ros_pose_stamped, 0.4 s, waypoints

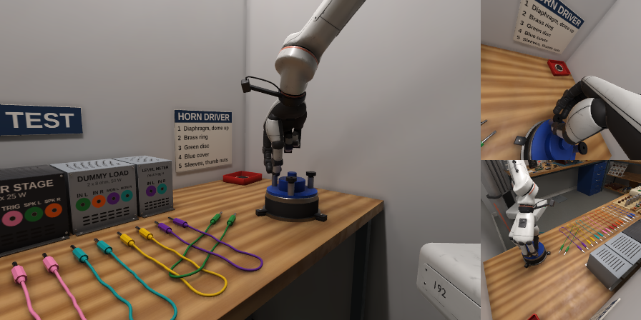R 356 -468 915, 0 0 -100, 10 -99 0, 18, tips 22 46 177, 33 85 178, 8 85 177, -14 57 85, -30 57 77. Base. Camera 422 260 1038, 4 -99 -14, -100 -4 0
pose: {position: {x: 0.3560, y: -0.4678, z: 0.9150}, orientation: {x: -0.999, y: -0.051, z: 0.002, w: 0.002}}
gripper: {position: 0.0176}
thumb: {thumb_x: 0.0215, thumb_y: 0.0462, thumb_z: 0.1766}
index: {index_x: 0.0334, index_y: 0.0851, index_z: 0.1781}
middle: {middle_x: 0.0082, middle_y: 0.0852, middle_z: 0.1774}
ring: {ring_x: -0.0135, ring_y: 0.0575, ring_z: 0.0853}
little: {little_x: -0.0300, little_y: 0.0574, little_z: 0.0768}
base: {forward: 0.0000, left: 0.0000, turn_left: 0.000}

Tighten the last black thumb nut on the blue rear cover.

pose: {position: {x: 0.3563, y: -0.4688, z: 0.9154}, orientation: {x: -0.985, y: 0.173, z: 0.002, w: 0.002}}
gripper: {position: 0.0026}
thumb: {thumb_x: 0.0223, thumb_y: 0.0592, thumb_z: 0.1726}
index: {index_x: 0.0323, index_y: 0.0797, index_z: 0.1760}
middle: {middle_x: 0.0082, middle_y: 0.0819, middle_z: 0.1762}
ring: {ring_x: -0.0143, ring_y: 0.0585, ring_z: 0.0811}
little: {little_x: -0.0304, little_y: 0.0590, little_z: 0.0723}
base: {forward: 0.0000, left: 0.0001, turn_left: 0.000}
